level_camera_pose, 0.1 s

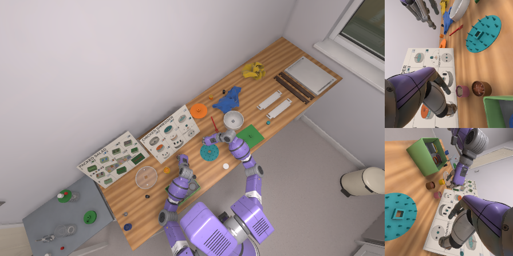R -8 1285 457, -27 81 52, -89 0 -46, 32, tips 16 14 124, 15 79 126, 6 44 74, -10 40 66. L -211 1351 311, -53 85 8, -23 -6 -97, 15, tips 15 -26 124, 15 -68 126, 7 -44 74, -10 -41 66. Base. Camera 1471, -8 92 39, 100 9 0
R498821364473581552411500454032t500500500i500500500m500500500r500500500 L447838328447585508477494403015t500500500i500500500m500500500r500500500 B500500500

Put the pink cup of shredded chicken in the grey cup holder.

L446843336438579505488497401015t500501500i500500499r500500499
